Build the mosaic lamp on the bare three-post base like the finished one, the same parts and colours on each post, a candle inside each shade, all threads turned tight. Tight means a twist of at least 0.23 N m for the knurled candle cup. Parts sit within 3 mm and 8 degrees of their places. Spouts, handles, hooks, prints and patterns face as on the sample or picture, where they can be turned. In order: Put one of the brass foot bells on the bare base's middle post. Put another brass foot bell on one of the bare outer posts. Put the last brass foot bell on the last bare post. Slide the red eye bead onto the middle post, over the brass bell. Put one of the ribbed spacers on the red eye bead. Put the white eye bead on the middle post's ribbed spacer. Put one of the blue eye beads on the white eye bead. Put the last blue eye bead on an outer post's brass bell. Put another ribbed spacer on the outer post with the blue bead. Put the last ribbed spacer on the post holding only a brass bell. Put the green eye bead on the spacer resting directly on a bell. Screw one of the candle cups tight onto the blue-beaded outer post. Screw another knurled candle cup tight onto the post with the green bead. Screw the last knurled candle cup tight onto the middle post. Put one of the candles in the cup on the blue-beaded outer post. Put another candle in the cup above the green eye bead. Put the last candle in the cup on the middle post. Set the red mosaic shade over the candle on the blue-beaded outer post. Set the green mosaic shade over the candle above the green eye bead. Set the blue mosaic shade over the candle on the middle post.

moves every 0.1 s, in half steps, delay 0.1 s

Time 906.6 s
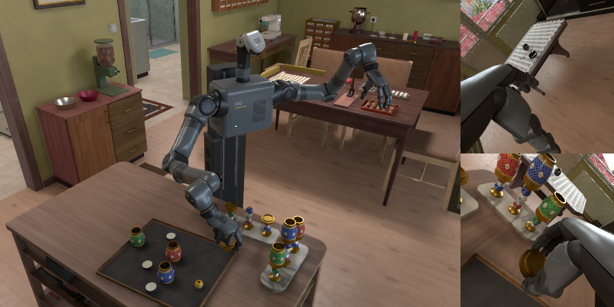C529 R503721489499600499595501468047t516514623i526578625m506577624r486543556e447694574 L666641632500600499452500588096t517513622i529394623m506393625r482393621e635661710

R523486545501464498500
R524484543501464498500t503521497m500490498
R523484542500462500500
R522484543502462501500
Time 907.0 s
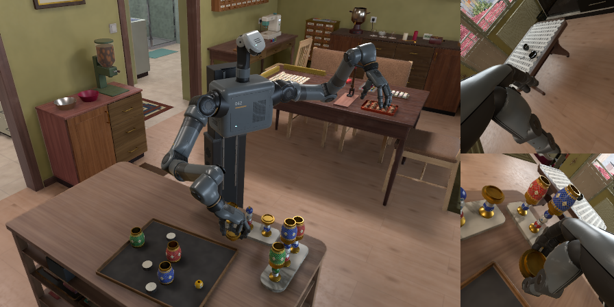C529 R508719498500600499600500492047t517514623i526578625m506577624r486543556e447694574 L665641632500600499452500588096t517513622i529394623m506393625r482393621e635661710

R520484545502464501500
R522482546500464500500
R520484545501464498500
R520486545503464500500
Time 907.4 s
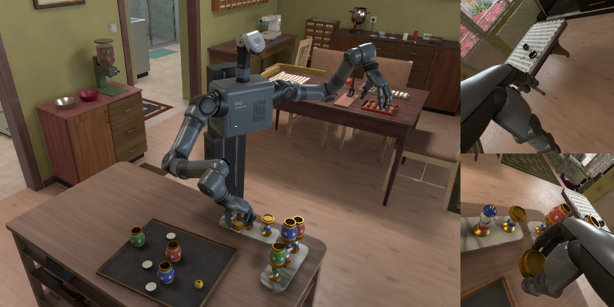C529 R513715508500600499598501520047t517514624i526578625m506577625r486543556e447693573 L666641632500600499452500588096t517513622i529394623m506393625r482393621e635661710

R519486546502464501500
R519484546500464500500e499490492
R519484546500464500500e490478487
R516486547500464500500e487472484
